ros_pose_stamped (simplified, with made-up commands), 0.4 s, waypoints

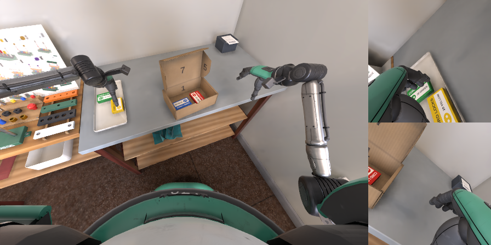R 546 -279 922, 21 7 -97, 90 37 22, 96, tips 15 -12 123, 21 103 125, 4 106 126, -12 107 121, -28 103 103. L 531 322 887, -4 8 -100, -93 -37 1, 96, tips 15 10 124, 22 -104 125, 4 -104 126, -13 -105 122, -28 -103 103. Base. Head 0 52. Camera 118 0 1305, 53 0 -85, 0 -100 0
right_pose: {position: {x: 0.5461, y: -0.2786, z: 0.9222}, orientation: {x: 0.555, y: 0.824, z: 0.090, w: 0.068}}
right_gripper: {position: 0.0960}
right_thumb: {thumb_x: 0.0150, thumb_y: -0.0125, thumb_z: 0.1229}
right_index: {index_x: 0.0212, index_y: 0.1035, index_z: 0.1250}
right_middle: {middle_x: 0.0042, middle_y: 0.1064, middle_z: 0.1256}
right_ring: {ring_x: -0.0125, ring_y: 0.1068, ring_z: 0.1215}
right_little: {little_x: -0.0277, little_y: 0.1025, little_z: 0.1032}
left_pose: {position: {x: 0.5314, y: 0.3220, z: 0.8869}, orientation: {x: -0.826, y: 0.562, z: 0.038, w: 0.022}}
left_gripper: {position: 0.0960}
left_thumb: {thumb_x: 0.0153, thumb_y: 0.0101, thumb_z: 0.1237}
left_index: {index_x: 0.0216, index_y: -0.1040, index_z: 0.1248}
left_middle: {middle_x: 0.0036, middle_y: -0.1039, middle_z: 0.1256}
left_ring: {ring_x: -0.0125, ring_y: -0.1050, ring_z: 0.1219}
left_little: {little_x: -0.0279, little_y: -0.1033, little_z: 0.1029}
base: {forward: 0.0000, left: 0.0000, turn_left: 0.000}
head: {pan: -0.001, tilt: 0.907}

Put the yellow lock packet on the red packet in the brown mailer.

right_pose: {position: {x: 0.5460, y: -0.2789, z: 0.9227}, orientation: {x: 0.555, y: 0.824, z: 0.090, w: 0.068}}
right_thumb: {thumb_x: 0.0152, thumb_y: -0.0119, thumb_z: 0.1232}
right_index: {index_x: 0.0205, index_y: 0.1050, index_z: 0.1244}
right_middle: {middle_x: 0.0042, middle_y: 0.1066, middle_z: 0.1257}
right_ring: {ring_x: -0.0132, ring_y: 0.1062, ring_z: 0.1219}
right_little: {little_x: -0.0280, little_y: 0.1045, little_z: 0.1020}
left_pose: {position: {x: 0.5383, y: 0.3334, z: 0.8744}, orientation: {x: -0.825, y: 0.563, z: 0.040, w: 0.025}}
left_thumb: {thumb_x: 0.0153, thumb_y: 0.0103, thumb_z: 0.1237}
left_index: {index_x: 0.0215, index_y: -0.1040, index_z: 0.1250}
left_middle: {middle_x: 0.0036, middle_y: -0.1041, middle_z: 0.1256}
left_ring: {ring_x: -0.0125, ring_y: -0.1046, ring_z: 0.1219}
left_little: {little_x: -0.0278, little_y: -0.1026, little_z: 0.1030}
head: {pan: -0.003, tilt: 0.905}
